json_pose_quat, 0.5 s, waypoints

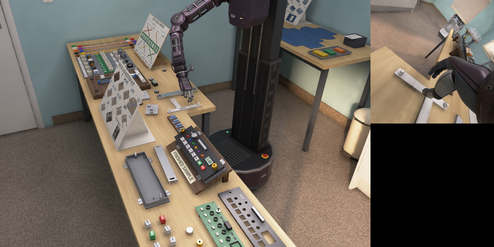R 475 14 825, 0 0 -100, 26 97 0, 34, tips 12 16 104, 20 63 106, 6 63 106, -8 34 55, -18 33 50. Base. Camera 1462 1250 1707, -51 -66 -55, -79 62 0
{"arm": {"position": [0.475, 0.014, 0.825], "rotation": [0.001, 0.131, 0.991, -0.001], "gripper": 0.034, "thumb": [0.012, 0.016, 0.104], "index": [0.020, 0.063, 0.106], "middle": [0.006, 0.063, 0.106], "ring": [-0.008, 0.034, 0.055], "little": [-0.018, 0.033, 0.050]}, "base": [0.000, 0.000, 0.000]}

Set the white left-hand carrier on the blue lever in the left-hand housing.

{"arm": {"position": [0.476, 0.014, 0.773], "rotation": [-0.001, 0.131, 0.991, 0.000], "gripper": 0.035, "middle": [0.006, 0.063, 0.105], "little": [-0.018, 0.032, 0.049]}}
